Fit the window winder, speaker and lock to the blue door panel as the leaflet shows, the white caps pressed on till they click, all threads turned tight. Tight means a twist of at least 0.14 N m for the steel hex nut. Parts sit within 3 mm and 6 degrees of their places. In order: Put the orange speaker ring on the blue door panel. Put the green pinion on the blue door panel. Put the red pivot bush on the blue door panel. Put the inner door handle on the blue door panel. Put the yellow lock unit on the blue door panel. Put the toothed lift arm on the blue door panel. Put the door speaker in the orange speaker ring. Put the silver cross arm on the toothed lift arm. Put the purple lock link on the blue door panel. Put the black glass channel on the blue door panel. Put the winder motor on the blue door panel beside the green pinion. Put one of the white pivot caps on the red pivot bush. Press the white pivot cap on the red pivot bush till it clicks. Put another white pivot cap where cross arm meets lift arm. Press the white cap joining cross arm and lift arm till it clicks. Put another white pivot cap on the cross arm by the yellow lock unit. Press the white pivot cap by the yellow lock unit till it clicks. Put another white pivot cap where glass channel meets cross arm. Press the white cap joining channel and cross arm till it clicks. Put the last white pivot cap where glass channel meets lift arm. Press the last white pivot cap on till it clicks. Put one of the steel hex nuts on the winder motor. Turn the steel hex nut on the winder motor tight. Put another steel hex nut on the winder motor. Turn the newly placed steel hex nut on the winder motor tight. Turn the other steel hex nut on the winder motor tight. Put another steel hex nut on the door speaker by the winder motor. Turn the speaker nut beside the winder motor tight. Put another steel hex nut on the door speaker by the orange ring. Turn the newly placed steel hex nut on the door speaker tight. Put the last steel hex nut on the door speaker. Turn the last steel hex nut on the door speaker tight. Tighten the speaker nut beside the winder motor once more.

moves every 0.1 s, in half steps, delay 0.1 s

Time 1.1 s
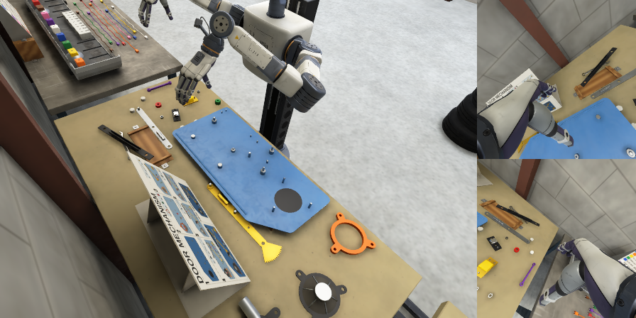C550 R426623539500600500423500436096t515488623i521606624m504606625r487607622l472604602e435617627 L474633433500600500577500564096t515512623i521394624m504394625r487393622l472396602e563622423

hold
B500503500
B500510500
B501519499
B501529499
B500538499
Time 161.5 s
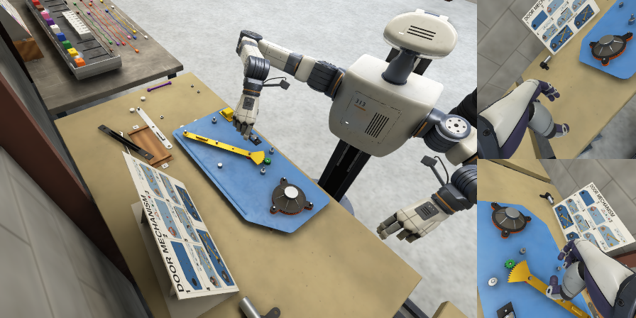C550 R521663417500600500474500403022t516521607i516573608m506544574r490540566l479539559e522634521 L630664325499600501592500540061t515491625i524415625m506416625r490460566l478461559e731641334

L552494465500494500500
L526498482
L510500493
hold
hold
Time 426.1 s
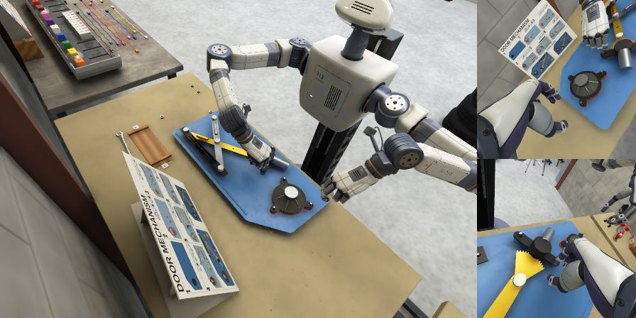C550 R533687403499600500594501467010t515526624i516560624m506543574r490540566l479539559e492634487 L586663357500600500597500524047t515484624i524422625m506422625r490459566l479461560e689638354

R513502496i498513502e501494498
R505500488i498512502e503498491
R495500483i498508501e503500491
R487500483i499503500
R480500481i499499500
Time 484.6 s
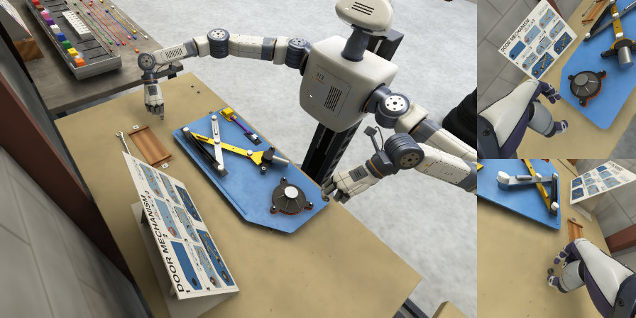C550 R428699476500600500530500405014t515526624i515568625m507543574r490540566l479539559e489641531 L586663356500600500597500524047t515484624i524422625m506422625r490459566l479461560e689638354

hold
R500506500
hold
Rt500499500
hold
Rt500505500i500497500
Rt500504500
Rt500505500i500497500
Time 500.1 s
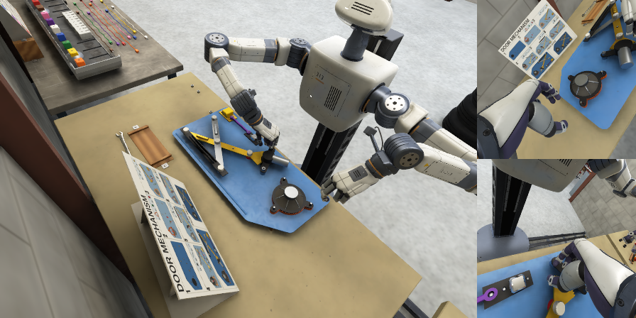C550 R543688429500600500599500483012t515526625i516562624m507544575r490540566l478539559e488632504 L586663356500600500597500524047t515484624i524422625m506422625r490459566l479461560e689638354

R510500497i499511502
R503500491i499509501
R495500483
R489500478
R484500476i498501500
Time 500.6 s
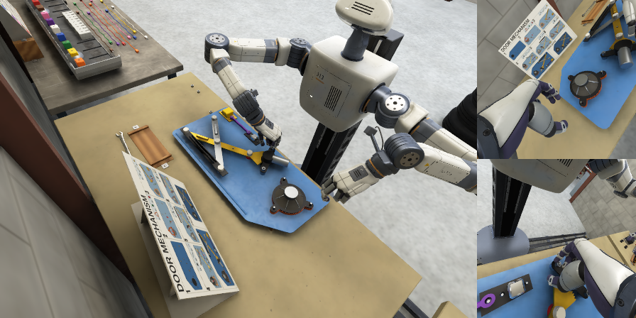C550 R543688427500600501599500484018t515526625i516575626m506544575r490540566l478539559e488632502 L586663357500600500597500524047t515484624i524422625m506422625r490459566l479461560e689638354

R480500475i498496500
R479500479i499490500
R482500489i500487499
R490500501i501487499
R498500509i501492499
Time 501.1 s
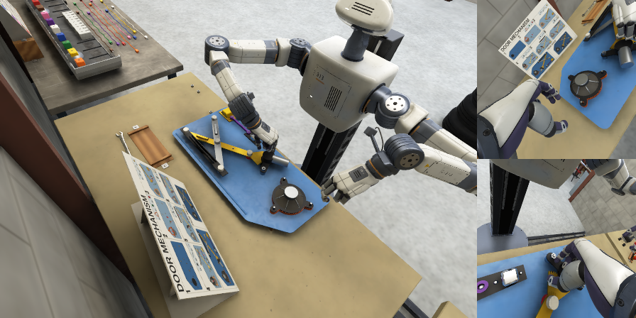C550 R540688424500600500599500483014t515526625i515567626m507544575r490540566l478539559e489633500 L586663356500600500597500524047t515484624i524422625m506422625r490459566l479461560e689638354

R507500515i501498500e499490511
R509502516i500501500
R508502512i500503500
R507500508i500505501
Ri500507501
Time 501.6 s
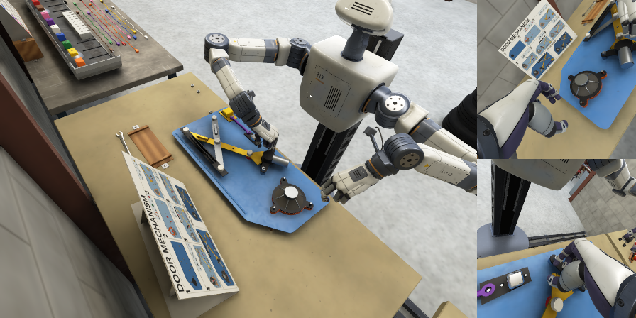C550 R541688426500600500599500483012t515526625i516562624m507544575r490540566l478539559e488632503 L586663356500600500597500524047t515484624i524422625m506422625r490459566l479461560e689638354

Ri499508501
Ri499509501
Ri499510502
R507500504i499511502
R516502510
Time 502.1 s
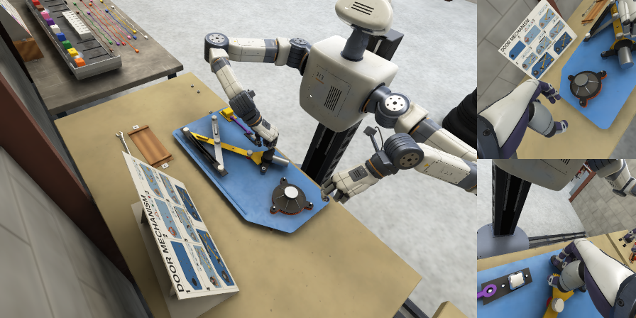C550 R541688427500600500599500483012t515526625i516563625m507544575r490540566l478539559e488632503 L586663356500600500597500524047t515484624i524422625m506422625r490459566l479461560e689638354

R519502513i498512502
R519502509i498514502
R515500500i498515502
R508500491
R497500484i499502500
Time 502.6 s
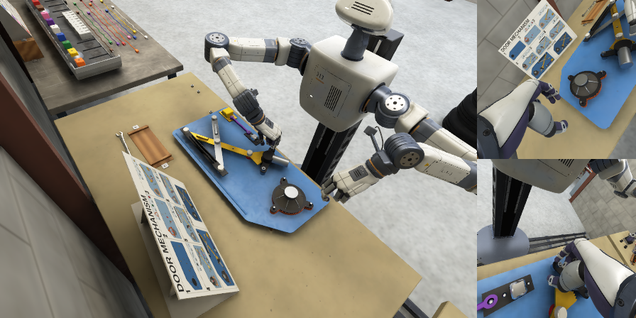C550 R544688428500600500599500483019t515526625i514577626m507544575r490540566l478539559e488632503 L586663356500600500597500524047t515484624i524422625m506422625r490459566l479461560e689638354

R490500482i500493499
R486500481i501491499
R482500481i501488499
R478500482i501486498
R478500488i501484498
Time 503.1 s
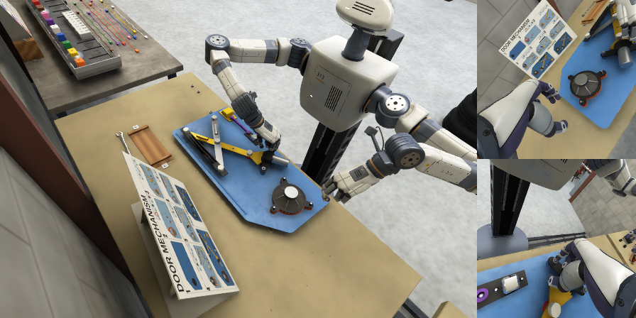C550 R541688423500600500599500483017t515526625i514571626m507544575r490540566l478539559e489633500 L587663356500600500597500524047t515484624i524422625m506422625r490459566l479461560e689638354

R485502500i502484497
R497500509i501495499
R506500513i500503501
R511500515i499506502
R514500519i499505501e499494511
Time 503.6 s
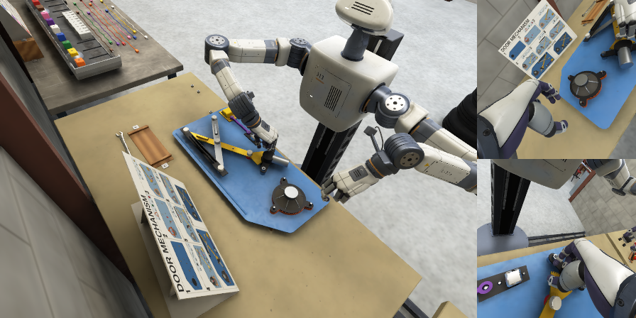C550 R540688425500600500599500483012t515526625i515563625m507544575r490540566l478539559e488633502 L586663356500600500597500524047t515484624i524422625m506422625r490459566l479461560e689638354

R517502522e499494511
R518502519i500507501e499494511
R518502511i499509502
R513500500i499511502
R503500491
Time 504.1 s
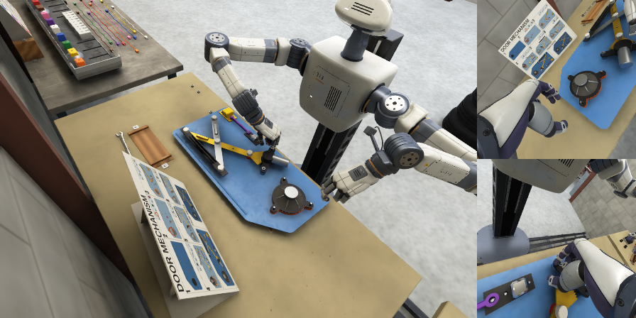C550 R544688429500600500599500483015t515526625i515568626m507544575r490540566l478539559e488632504 L586663356500600500597500524047t515484624i524422625m506422625r490459566l479461560e689639354

R496500487i499504500
R490500482
R487500477i498501500
R484500474i498497500
R480502477i499492499
